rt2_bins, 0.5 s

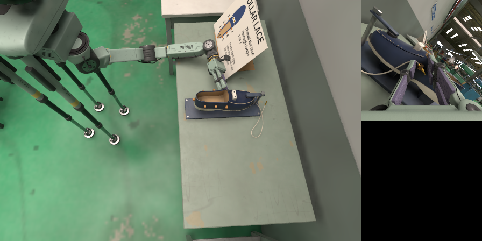R 914 35 122, 43 -90 0, -67 -32 67, 28. Base. Camera 809 -526 1024, -7 35 -93, 98 21 0

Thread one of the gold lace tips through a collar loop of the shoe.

0 124 126 126 152 79 125 193 128 128 128
